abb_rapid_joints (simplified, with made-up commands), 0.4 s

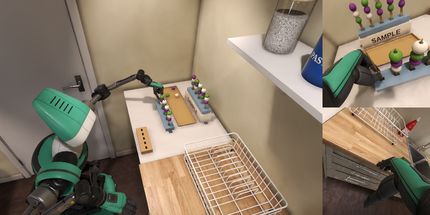R joints 79 118 -25 130 110 -74 26, 401 -356 93, 0 0 -100, 100 0 0, 96, tips 15 -12 123, 21 106 124, 4 106 125, -13 107 122, -28 104 102. L joints 89 72 -41 89 80 -74 33, 635 410 52, 14 -33 -93, -96 -26 -5, 0, tips 15 -39 124, 16 -53 126, 7 -45 64, -10 -42 57, -22 -42 52. Torso joints 101. Base. Camera 541 -723 988, 7 74 -67, 100 -9 0
T_ROB_R: MoveAbsJ [78.6,118.0,-24.8,130.3,110.2,-73.8,26.1], v10, fine, tool0;
T_ROB_R: g_MoveTo 96.0;
T_ROB_R: Set_thumb [14.9,-12.0,123.1];
T_ROB_R: Set_index [21.1,105.6,124.2];
T_ROB_R: Set_middle [3.9,106.3,125.3];
T_ROB_R: Set_ring [-12.6,106.7,121.6];
T_ROB_R: Set_little [-28.2,104.4,102.2];
T_ROB_L: MoveAbsJ [89.0,71.8,-41.5,88.5,79.9,-74.5,33.3], v10, fine, tool0;
T_ROB_L: g_MoveTo 0.0;
T_ROB_L: Set_thumb [15.1,-38.7,124.4];
T_ROB_L: Set_index [16.3,-53.2,126.0];
T_ROB_L: Set_middle [6.5,-44.8,63.7];
T_ROB_L: Set_ring [-9.8,-41.7,57.1];
T_ROB_L: Set_little [-22.0,-41.5,51.9];
Set_torso [101.3];
Set_base [0.0,0.0,0.0];

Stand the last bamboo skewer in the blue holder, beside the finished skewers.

T_ROB_L: MoveAbsJ [87.3,72.8,-41.6,89.4,80.3,-72.8,33.4], v30, fine, tool0;
T_ROB_L: Set_thumb [16.1,-47.3,121.4];
T_ROB_L: Set_index [17.4,-45.2,123.3];
T_ROB_L: Set_middle [6.5,-44.8,63.6];
T_ROB_L: Set_ring [-10.0,-41.1,57.3];
T_ROB_L: Set_little [-21.4,-40.8,52.6];
Set_base [-0.1,0.0,0.0];
